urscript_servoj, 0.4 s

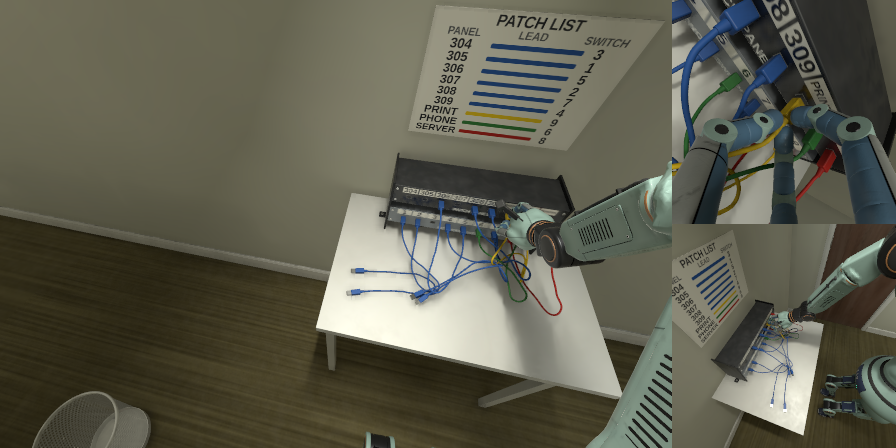R joints 15 31 114 -30 -24 79, 601 -118 171, 75 -1 -66, 32 -86 39, 8, tips 0 -10 146, 13 8 146, -9 5 147. Torso joints 266. Base. Camera 45 226 758, 61 13 -78, 21 -98 0
servoj([0.2565, 0.5389, 1.9906, -0.5156, -0.4232, 1.3777])
rq_move(241)
set_thumb([0.000, -0.010, 0.146])
set_index([0.013, 0.008, 0.146])
set_middle([-0.009, 0.005, 0.147])
set_torso([0.266])
set_base([0.000, 0.000, 0.0000])

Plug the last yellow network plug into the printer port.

servoj([0.2519, 0.5699, 1.9225, -0.5518, -0.3917, 1.4204])
rq_move(255)
set_thumb([0.000, -0.010, 0.147])
set_middle([-0.005, 0.004, 0.146])
